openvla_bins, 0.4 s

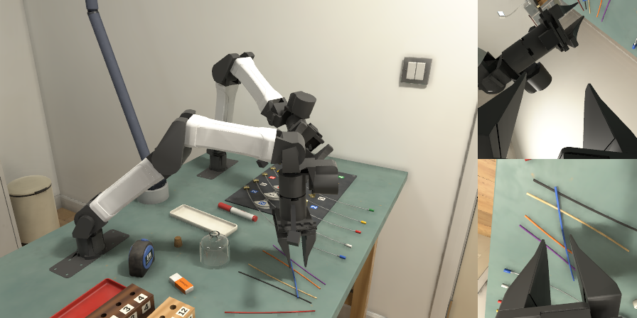R 126 222 834, 8 93 35, -100 8 1, 30. L 141 32 973, 4 57 -82, 73 54 41, 75. Camera 568, 0 -93 -37

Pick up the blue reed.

124 139 137 129 127 133 76 128 128 128 127 128 128 255
